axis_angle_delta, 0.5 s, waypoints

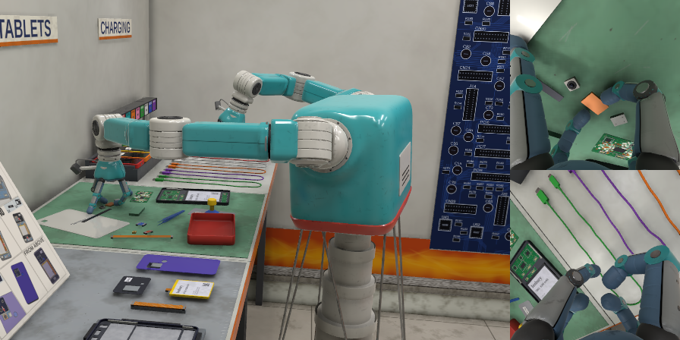R 468 -150 915, 33 12 -94, -88 -33 -35, 6, tips 0 0 123, 19 0 91, 0 19 91, -19 0 91. L 624 219 804, -1 0 -100, 100 0 -1, 22, tips 0 18 111, 91 0 113, 0 -17 111, -92 0 112. Base. Camera -283 1464 1303, 35 -90 -25, -93 -38 4

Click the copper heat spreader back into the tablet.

right gripper: 0.6; index: 0.0 0.0 0.1; middle: 0.0 0.1 0.0; ring: 0.0 0.0 0.1
left position: 0.0 0.0 -0.2; gripper: 1.3; thumb: 0.0 -0.5 0.0; index: 0.6 0.0 -0.5; middle: 0.0 0.5 0.0; ring: -0.4 0.0 -0.4
